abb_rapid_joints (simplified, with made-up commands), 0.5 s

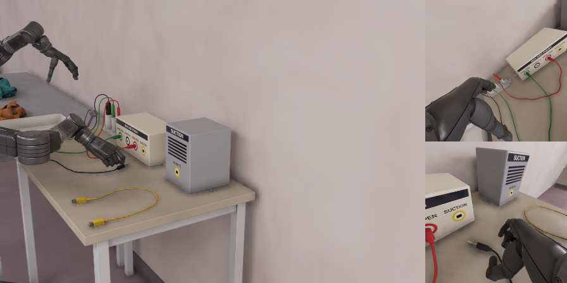R joints 96 65 -93 118 -137 83 -49, 536 -321 35, 44 23 -87, 46 -89 0, 29, tips 16 16 107, 16 78 107, 6 43 74, -10 40 66, -21 39 60. L joints 132 27 -83 93 90 -97 66, 472 74 308, 0 0 -100, -100 0 0, 96, tips 15 12 123, 21 -106 124, 4 -106 125, -13 -107 122, -28 -104 102. Torso joints 241. Base. Camera -139 -2013 702, 53 79 -31, 83 -55 2
T_ROB_R: MoveAbsJ [95.5,64.5,-93.2,118.4,-137.4,83.1,-49.3], v10, fine, tool0;
T_ROB_R: g_MoveTo 29.3;
T_ROB_R: Set_thumb [15.7,16.4,106.7];
T_ROB_R: Set_index [16.1,78.0,107.4];
T_ROB_R: Set_middle [6.3,43.5,73.9];
T_ROB_R: Set_ring [-9.5,40.1,65.6];
T_ROB_R: Set_little [-21.3,39.3,59.7];
T_ROB_L: MoveAbsJ [131.6,27.5,-83.2,93.5,90.0,-96.6,66.0], v10, fine, tool0;
T_ROB_L: g_MoveTo 96.0;
T_ROB_L: Set_thumb [15.1,12.0,123.1];
T_ROB_L: Set_index [21.1,-105.6,124.2];
T_ROB_L: Set_middle [4.0,-106.2,125.3];
T_ROB_L: Set_ring [-12.5,-106.9,121.5];
T_ROB_L: Set_little [-28.1,-104.4,102.2];
Set_torso [240.7];
Set_base [0.0,0.0,0.0];

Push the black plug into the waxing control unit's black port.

T_ROB_R: MoveAbsJ [92.5,60.5,-94.3,113.6,-140.7,80.4,-48.0], v80, fine, tool0;
T_ROB_R: g_MoveTo 19.2;
T_ROB_R: Set_thumb [16.7,22.6,106.2];
T_ROB_R: Set_index [16.4,68.9,107.4];
T_ROB_R: Set_middle [6.3,43.4,73.9];
T_ROB_R: Set_little [-21.2,39.3,59.8];
Set_base [0.1,0.0,0.0];
